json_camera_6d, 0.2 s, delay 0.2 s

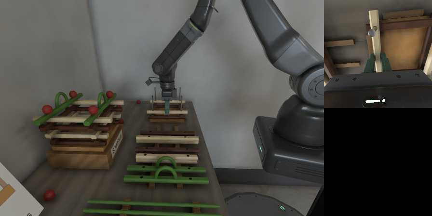R 26 15 812, 1 91 41, 5 -41 91, 17. Base. Camera 397, -1 -92 -40
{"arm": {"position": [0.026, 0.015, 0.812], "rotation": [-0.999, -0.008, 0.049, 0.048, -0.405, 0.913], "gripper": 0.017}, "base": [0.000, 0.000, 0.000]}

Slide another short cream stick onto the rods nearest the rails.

{"arm": {"position": [0.026, 0.015, 0.812], "rotation": [-0.999, -0.008, 0.048, 0.048, -0.406, 0.913], "gripper": 0.032}, "base": [0.000, 0.000, 0.000]}
